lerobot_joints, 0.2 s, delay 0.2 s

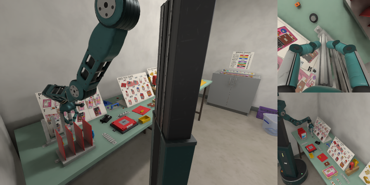R joints 32 30 54 -40 -87 -85, 430 -302 89, 0 0 -100, 55 83 0, 17, tips 0 -17 152, 14 8 153, -15 9 153. Torso joints 822. Base. Camera 59 439 559, -9 -93 -35, -100 9 1
{"j1.pos": 32.0, "j2.pos": 30.3, "j3.pos": 54.1, "j4.pos": -40.0, "j5.pos": -87.0, "j6.pos": -85.3, "grip.pos": 11, "thumb_x.pos": 0.0, "thumb_y.pos": -17.0, "thumb_z.pos": 152.4, "index_x.pos": 13.9, "index_y.pos": 8.0, "index_z.pos": 152.9, "middle_x.pos": -14.7, "middle_y.pos": 8.5, "middle_z.pos": 153.0, "t1.pos": 822.1, "forward.pos": 0.0, "left.pos": 0.0, "turn_left.pos": 0.0}

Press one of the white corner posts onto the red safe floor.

{"j1.pos": 32.0, "j2.pos": 30.1, "j3.pos": 55.4, "j4.pos": -40.0, "j5.pos": -87.7, "j6.pos": -86.0, "grip.pos": 0, "thumb_x.pos": 0.0, "thumb_y.pos": -4.0, "thumb_z.pos": 147.4, "index_x.pos": 0.9, "index_y.pos": 0.0, "index_z.pos": 144.9, "middle_x.pos": 1.3, "middle_y.pos": -0.5, "middle_z.pos": 144.0, "t1.pos": 822.2, "forward.pos": 0.3, "left.pos": 0.0, "turn_left.pos": 0.0}
